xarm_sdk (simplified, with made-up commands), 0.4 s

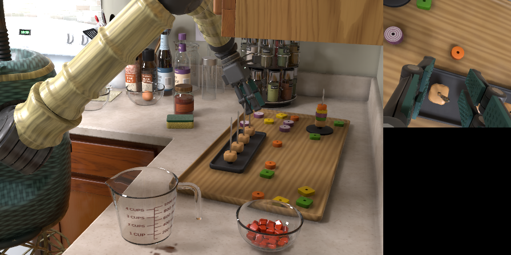R 764 -102 1043, 37 -34 -87, -67 -74 1, 43. Base. Camera 76 -1314 1490, 34 87 -36, 93 -37 0
arm.set_servo_cartesian([764.4, -102.0, 1043.0, 179.7, -30.0, -42.3])
arm.set_gripper_position(323)
base.move(0.0, 0.0, 0.0)

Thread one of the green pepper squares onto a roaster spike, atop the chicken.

arm.set_servo_cartesian([760.7, -117.1, 1116.3, 179.7, -30.0, -42.8])
base.move(0.2, 0.0, 0.0)
